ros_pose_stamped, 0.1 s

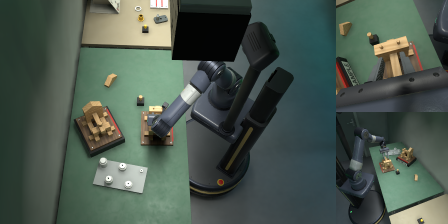R 245 371 145, 43 -55 -72, -79 -61 -1, 39. Base. Camera -203 1100 1620, 24 -45 -86, -81 -58 8
pose: {position: {x: 0.2448, y: 0.3711, z: 0.1455}, orientation: {x: 0.831, y: -0.409, z: 0.339, w: 0.162}}
gripper: {position: 0.0390}
base: {forward: 0.0000, left: 0.0000, turn_left: 0.000}

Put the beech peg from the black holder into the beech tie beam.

pose: {position: {x: 0.2566, y: 0.3654, z: 0.1643}, orientation: {x: 0.845, y: -0.378, z: 0.355, w: 0.126}}
gripper: {position: 0.0438}
base: {forward: 0.0000, left: -0.0001, turn_left: 0.000}
